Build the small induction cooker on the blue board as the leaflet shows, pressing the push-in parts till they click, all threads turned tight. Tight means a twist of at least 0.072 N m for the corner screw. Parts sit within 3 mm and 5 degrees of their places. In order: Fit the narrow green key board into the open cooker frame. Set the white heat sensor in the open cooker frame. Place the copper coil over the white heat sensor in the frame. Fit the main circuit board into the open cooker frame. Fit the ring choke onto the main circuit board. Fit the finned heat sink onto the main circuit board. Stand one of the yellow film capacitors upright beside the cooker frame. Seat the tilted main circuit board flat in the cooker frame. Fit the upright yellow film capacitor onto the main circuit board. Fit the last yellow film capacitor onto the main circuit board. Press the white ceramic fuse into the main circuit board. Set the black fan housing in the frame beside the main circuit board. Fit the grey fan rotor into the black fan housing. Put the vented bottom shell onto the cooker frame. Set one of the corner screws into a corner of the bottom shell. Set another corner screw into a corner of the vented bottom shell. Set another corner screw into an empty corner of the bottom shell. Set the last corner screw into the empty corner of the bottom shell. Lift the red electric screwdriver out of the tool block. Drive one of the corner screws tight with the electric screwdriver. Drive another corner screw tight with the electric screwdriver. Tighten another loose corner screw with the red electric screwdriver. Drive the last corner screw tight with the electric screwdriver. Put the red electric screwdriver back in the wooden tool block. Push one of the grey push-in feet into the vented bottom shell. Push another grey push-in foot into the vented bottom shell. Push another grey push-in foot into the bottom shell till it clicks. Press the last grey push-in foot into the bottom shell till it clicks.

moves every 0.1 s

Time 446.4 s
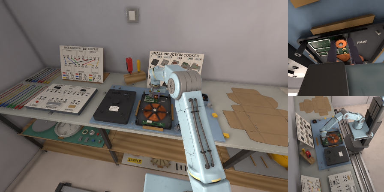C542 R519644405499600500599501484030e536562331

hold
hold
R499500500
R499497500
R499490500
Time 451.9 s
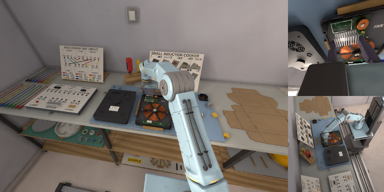C542 R504635404500600500599500485049e529561329

R495517510
R498506503
hold
R500500500
hold
R501501500
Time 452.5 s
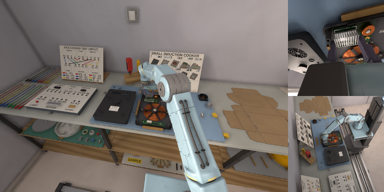C542 R503638406500600500599500484049e527565331

R502503501
R502505501
R501505501
R500505500
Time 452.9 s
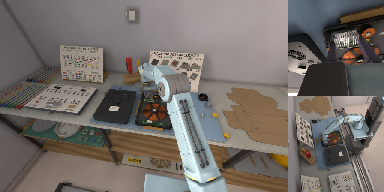C542 R503640406500600500599500484049e528566332

R500505500
R500506500
R500500500
hold
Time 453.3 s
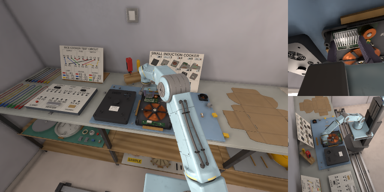C542 R503641406500600500599500484049e528566332

hold
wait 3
R500500500500500500510
R500500500500501500507
hold
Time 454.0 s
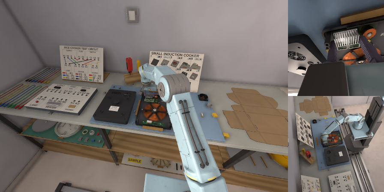C542 R503641406500600500599500484057e527566332

hold
hold
R499500500
hold
R499491500
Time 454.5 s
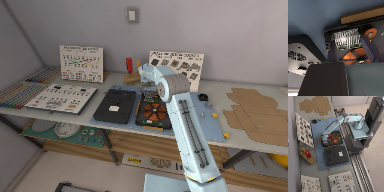C542 R503641406500600500599500483056e527566332

R500478500
R509474497500503500500
R522480493501508500481
R539489487502513500500
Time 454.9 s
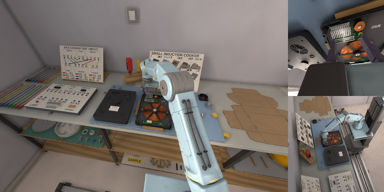C542 R507632405500600501598500478056e530560329

R552496483503517499500
R558500481503520498500
R559500480503521498500
R559499480504520498500
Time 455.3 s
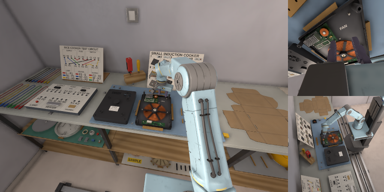C542 R531631397503600505587500451037e539548320

R560500480503520498500
R559500481502520497500
R559500481502521497500
R558500480503521497500
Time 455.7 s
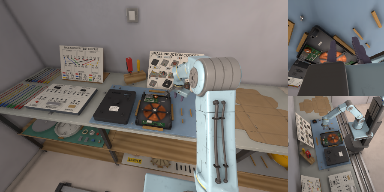C542 R558631388509599508568500426037e547542312

R559500480502520496500
R559500481501520496500
R558500481502520496500
R559500480502520496500
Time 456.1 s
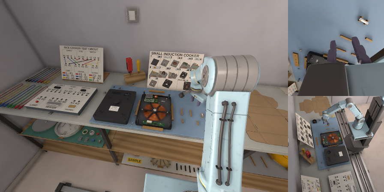C542 R584631379517598508542500409037e553539309

R558500481501520496500
R557504482500520496500
R556509482500519496500
R541517486501514497500
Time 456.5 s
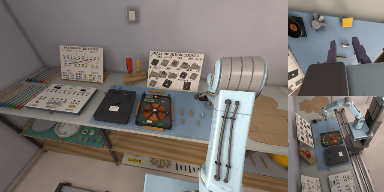C542 R609633371524597503513499401037e560541311

R520526493
R505521498500502499500
R501509500
R499501500
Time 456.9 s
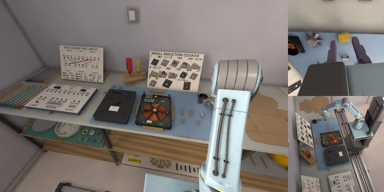C542 R615641369525597502506500400037e562545315

hold
hold
hold
R501501499500500492500
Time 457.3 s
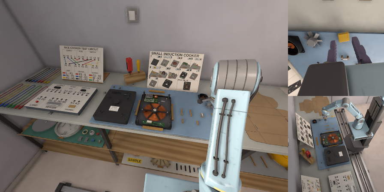C542 R615641369527596502506500400037e562545315

R502503498501500483500
R500507498502499477500
R502510497502499476500e452517517
R500511499501499483500e467516515
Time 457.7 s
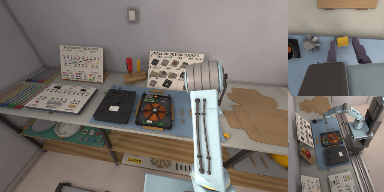C542 R615645368555583504507500400037e545549321

R500510499501500493463e485511510
R500507498
R500503498
hold
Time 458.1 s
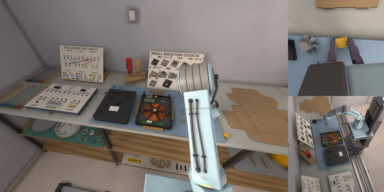C542 R615647368558581505507500400027e541552323

hold
hold
R499495499499500505500
R498490499499500512500
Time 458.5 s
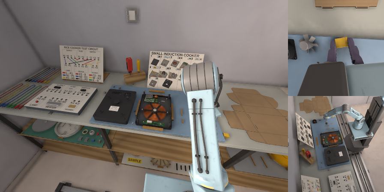C542 R615646367554584504507500400027e543550322

R499489498499500520500e542480480
R497493498498500527500e546486483
R496497497498500531500e546494488
R495497497498500534500e548501491
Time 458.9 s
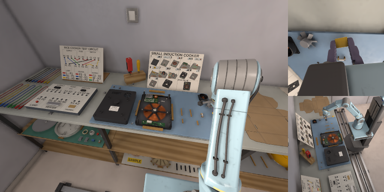C542 R614643366516599501507500400027e562544315

R495498498498500535500
R496498498498500535500
R496499498498499534500
R496500497498500534500
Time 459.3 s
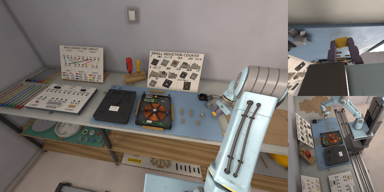C542 R612642365466594497507499400027e582549313

R496501497498500535500
R496501497498500534500
R497502497498500530500
R498504498499500525500
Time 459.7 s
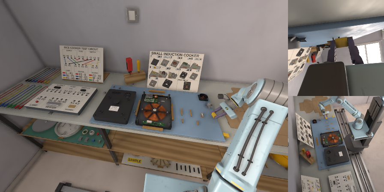C542 R610642363428569494508500400027e601562314

R498507498499500517500
R498509499499500510500
R499507499
R500503500
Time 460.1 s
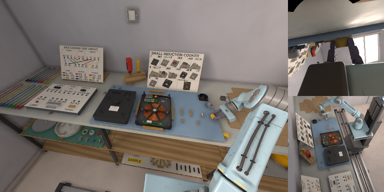C542 R610645363419559494508500400027e608569315

hold
hold
R500500500500500501510
R500500500500500501507
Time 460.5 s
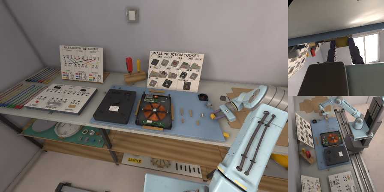C542 R610645363419558494508500400031e608569315

hold
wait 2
R500500501
R500498502
R500488501
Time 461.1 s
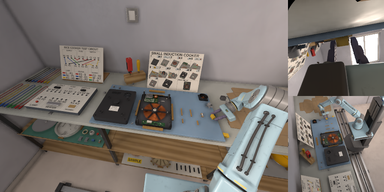C542 R610645363419558494508500400034e608569315

R500479500500499499500
R499480499501493495500
R498487499502486491500
R498494499503479488500
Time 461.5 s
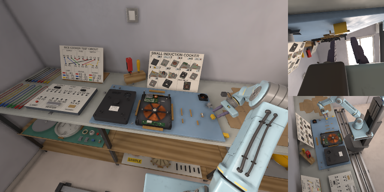C542 R609637363424564486518501402034e605565314

R499498497505474485489
R498500497507471484500
R497500497508471485500
R497501498510471486500
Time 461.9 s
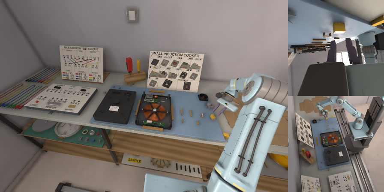C542 R608637362451581467557501418023e596560316

R498501498512471487500
R498501497513471488500
R498501497514472489500
R498501497515472491500
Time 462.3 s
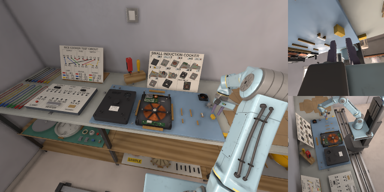C542 R607638361482594470587501450023e587550311

R498501497516472493500
R499501497517472495500
R498500498517473497500
R498500498514477499500
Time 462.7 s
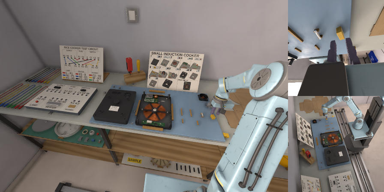C542 R607638360498600491600501492023e584541302

R499501499510484500500
R500501500506491500500
hold
hold
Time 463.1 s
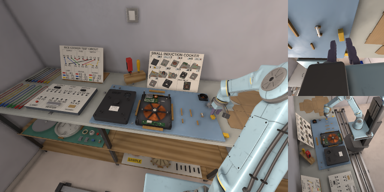C542 R606638360499600500600501508023e585539297

hold
R503508500500502500500
R505516501500503499500
R504518501
